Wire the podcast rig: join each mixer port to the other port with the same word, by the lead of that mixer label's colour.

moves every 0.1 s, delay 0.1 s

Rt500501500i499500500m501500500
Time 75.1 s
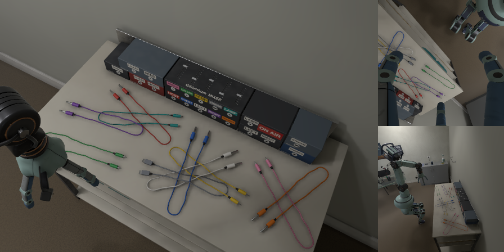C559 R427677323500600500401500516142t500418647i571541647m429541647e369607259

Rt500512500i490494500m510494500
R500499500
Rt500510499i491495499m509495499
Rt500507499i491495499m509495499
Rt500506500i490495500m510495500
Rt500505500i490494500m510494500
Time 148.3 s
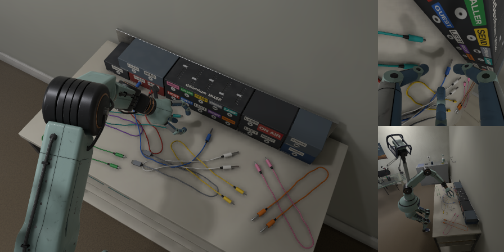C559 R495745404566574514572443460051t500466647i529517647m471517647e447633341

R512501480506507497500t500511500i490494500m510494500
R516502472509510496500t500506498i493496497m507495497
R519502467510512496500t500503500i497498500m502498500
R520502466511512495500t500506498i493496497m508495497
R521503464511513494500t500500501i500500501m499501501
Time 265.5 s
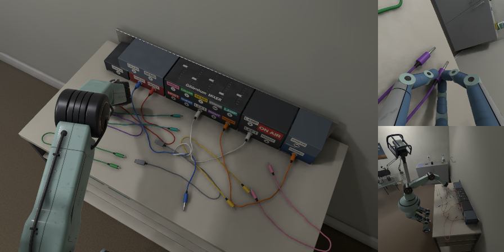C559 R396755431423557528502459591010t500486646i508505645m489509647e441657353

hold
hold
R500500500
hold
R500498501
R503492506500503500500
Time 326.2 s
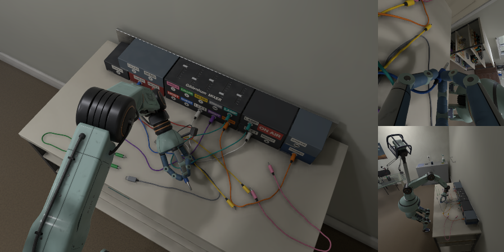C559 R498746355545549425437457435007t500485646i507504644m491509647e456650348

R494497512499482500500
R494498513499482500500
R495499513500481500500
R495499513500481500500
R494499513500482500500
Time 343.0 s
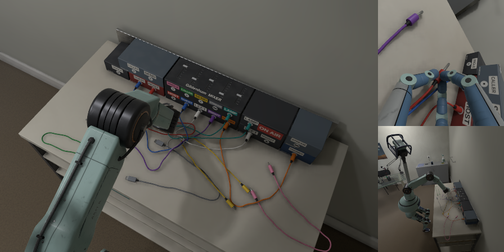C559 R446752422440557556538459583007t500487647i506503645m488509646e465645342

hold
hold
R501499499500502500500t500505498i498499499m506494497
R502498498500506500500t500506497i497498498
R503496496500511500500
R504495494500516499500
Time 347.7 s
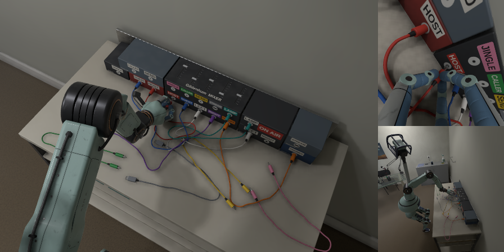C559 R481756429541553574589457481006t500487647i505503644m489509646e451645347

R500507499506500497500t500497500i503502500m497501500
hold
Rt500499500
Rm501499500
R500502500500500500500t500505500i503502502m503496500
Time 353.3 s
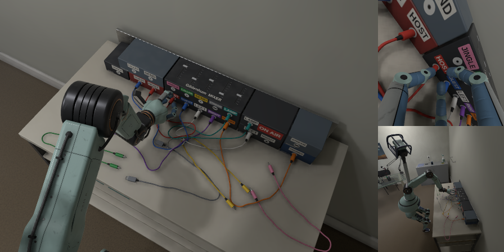C559 R484749428543546578587455478024t500480647i518510646m483510647e452641345

R537493478498500502500
R538499478497500501500
R535503480497500501500
R527508487
R518512495499500501500
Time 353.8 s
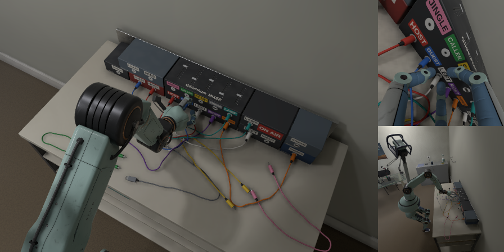C559 R503746417541550576588457481024t500480647i518510646m483510647e463635338

R509511500
R504508501
R501504501
hold
hold
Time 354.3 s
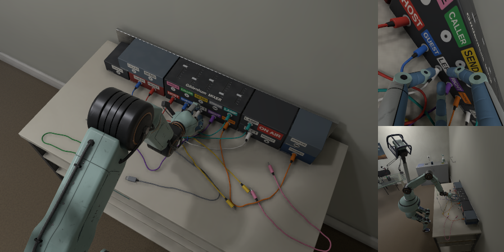C559 R508751416541552575588457481024t500480647i518510646m483510647e467639339

R500505501
R501510502
R501512503
R501512503
R502511503
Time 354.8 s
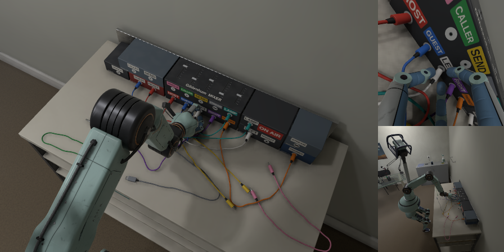C559 R508754417541551575588457481024t500480647i518510646m483510647e468642340

R502511502
R501506501
hold
hold
Rt500505500i496498500m505497500
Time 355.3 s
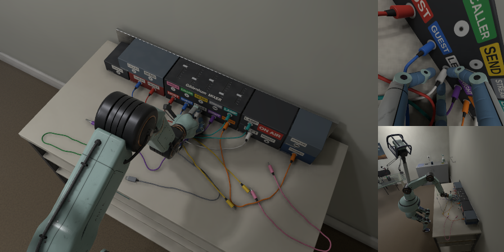C559 R509758418541551575588457481024t500480647i518510646m483510647e468646341

hold
Rt500505500i496498500m505497500
Rt500505500i496498500m505497500
Rt500505500i501500500m505497500
Rt500505500i501500500m501499499
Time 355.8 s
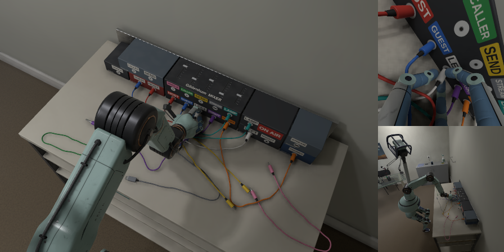C559 R509758418541551575588457481014t500486647i515509647m488507648e468646341

Rt500503498i494497498m505496497
R500500501t500507496i489494495m510494494
Rt500507496i489493495m511493494
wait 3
R500500500t500513494i483490491m517490490
R500499501t500520488i474485482m526485481
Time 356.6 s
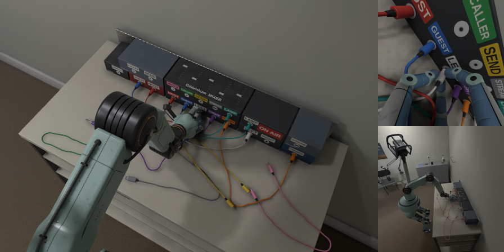C559 R509758418541551575588457481011t500488647i514508647m489507647e468646341

R501499501t500523485i470483477m530483476
R501498501
R502499502
R503499504t500524484i469482476m532482474
R504499508t500527482i466481472m535481470
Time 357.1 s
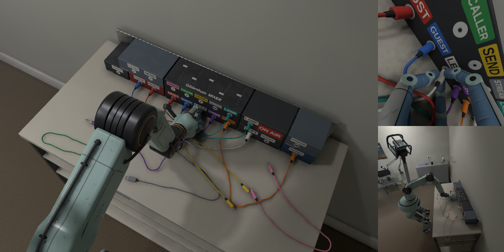C559 R509758418541551575588457481009t500489646i513507646m489506647e468646341

R506499511t500530479i464479468m538479465
R508499513t500531478i463479466m539479463
R509500515
Rt500531477i465479467
R506500509
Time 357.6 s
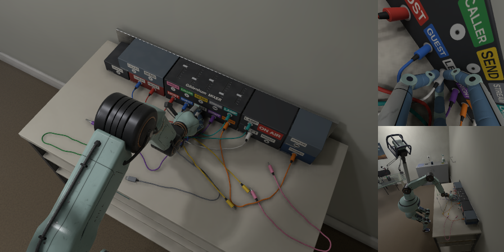C559 R510757420541551576588457481009t500488646i510507645m487503647e469647342

hold
hold
R502501505
R500500500
R499500499
Rt500531478
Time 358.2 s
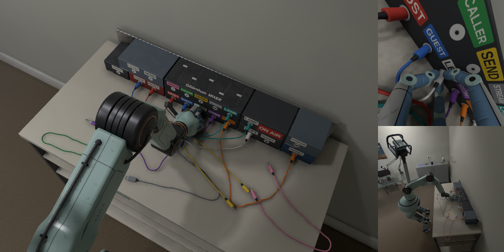C559 R510757420541551576588457481009t500488646i510507645m487503647e469647342

Rt500523485i473483478m532485475
Rt500506496i491494494m513496492
Rt500493500i506502501m497505499
R500500499499500500500t500491501i508503502m495507500
Rt500491501i509504502m495507500
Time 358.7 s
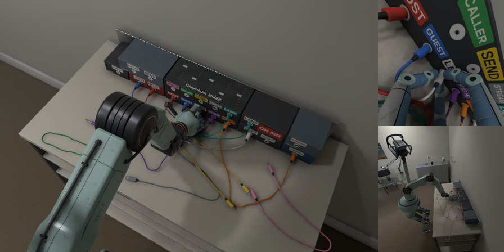C559 R510757420541551576588457481014t500485646i512508645m485506646e468647342

Rt500493501i508504502
Ri507504502m499501500
R500500501i507504502
Ri507504502
Ri508504503
Rt500501500
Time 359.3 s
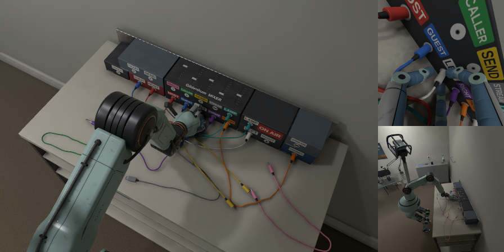C559 R510757420541551575588457481025t500477647i516509645m482511647e468646341

Ri508504503
R500499500t500501500i509504503
R499496499i509504504
R498492496t500501500
R497484492500501500500
R497477486499502500500t500504500i498499501m503498500
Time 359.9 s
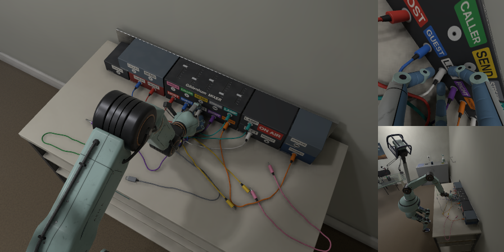C559 R509755418541551575588457481029t500479647i522512648m482511647e468644341

R500472479499505501500t500507497i487493494m509495496
R505470473498509501500t500516493i474486486m520488489
R509475467498511501500t500503499i492496496m504498498
R512481462498513502500t500506497i491495495m507496496
R515489457497514502500t500493504i508505505m492505505
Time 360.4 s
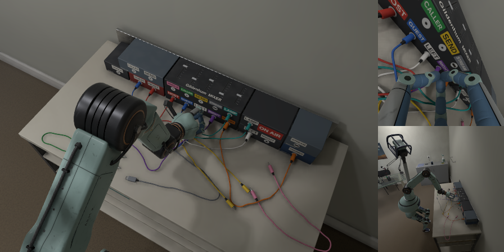C559 R512741404550554568585458470002t500489643i507504642m493504642e465629333

R516496454497514502500
R517499452498514502500
R517500452498513502500
R517500452498513502500
R517501452498514503500m499501501
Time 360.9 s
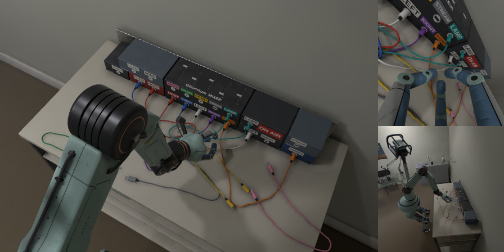C559 R521739378563559551577460451016t500483646i514508646m486508646e466620325

R517500452498514503500
R517500452498514503500
R516501453498514502500
R516502454498513502500
R516509457498513503500
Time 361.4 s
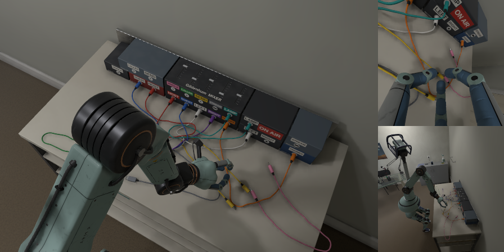C559 R531739352570563532565462434018t500483647i514508646m485509647e471616318

R515516462499513503500
R515522472499511502500
R515523483499508501500
R512519492
R509512498
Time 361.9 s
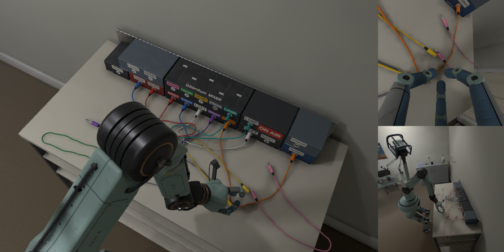C559 R540749336572567518553463424018t500483647i515508646m485509647e479622317

R504505499500501500500
R501501500
hold
hold
R505502500500501501500
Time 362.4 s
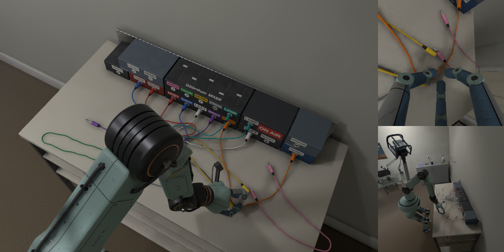C559 R541751336573567517552463423018t500483647i515508646m485509647e482625318

R512505500499502502500
R519509499499503503500
R522512499499504504500
R519514500500503503500
R512514500500502502500
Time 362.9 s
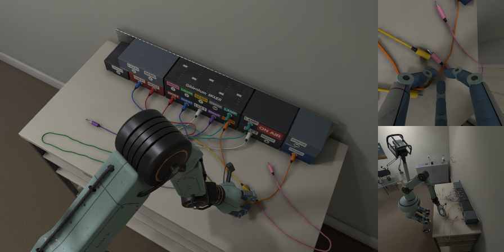C559 R550755336570570512550464421018t500483647i515508646m485509647e485628317

R506510500
R502506500t500505500i497498501m505497500
R500504500
R500504500t500504500i496498500m505497500
Rt500504501i495497500m505497500
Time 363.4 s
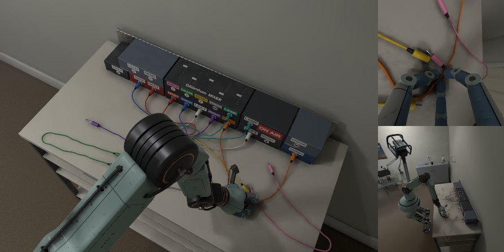C559 R552760336569571512549465421009t500489646i512507647m489507647e488632318

Rt500503501i495497500m504497500
Rt500503501i495497500m505497500
Rt500505500i494497499m506496499
R501500499t500506500i494497499m506495499
R501497500t500501499i493496498m502497498
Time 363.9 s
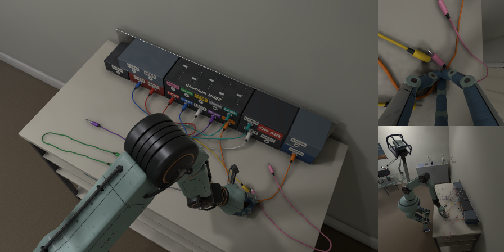C559 R552760336569571512549465421001t500493648i507504648m492506649e488632318

R501491501i493496499
R502485503t500507497i493496496m509493495
R502484503t500510496i492496494m512492494
R501488503
R501493502
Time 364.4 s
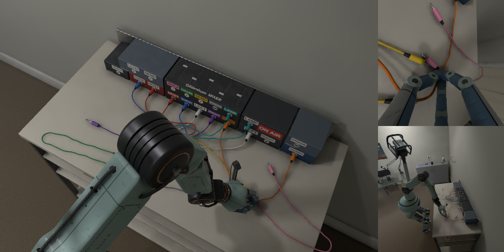C559 R553754337569571512549465421000t500493648i504503648m493505649e486628317

hold
Rt500509496
Ri492494495m511492493
hold
R501497501500502500500m512492493
R502492503500506500500
R504487506500510499500i491494495
